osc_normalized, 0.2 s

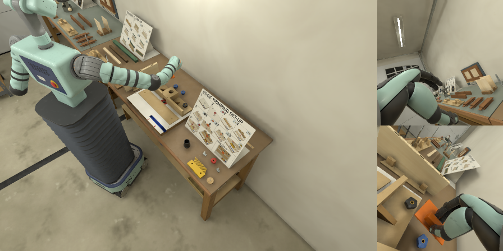R 535 -324 149, 1 1 -100, 58 81 1, 9, tips 13 28 104, 18 49 105, 4 49 105. L 253 618 252, 78 14 -61, -46 -54 -71, 60, tips 12 -3 104, 18 -76 105, 4 -76 105. Base. Camera -497 -1040 1182, 53 29 -80, 47 -88 0

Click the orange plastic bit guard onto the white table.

[-0.069, -0.019, 0.003, -0.002, -0.001, 0.222, 1.00, 0.000, 0.000, 0.000, 0.000, 0.000, 0.000, 0.000, 0.000, 0.000, 0.000, 0.000, 0.000, 0.000, 0.000, 0.000, -0.50, 0.000, 0.000, 0.000, 0.000, 0.000, 0.000, 0.000, 0.000, 0.000, 0.000, 0.000, 0.000]
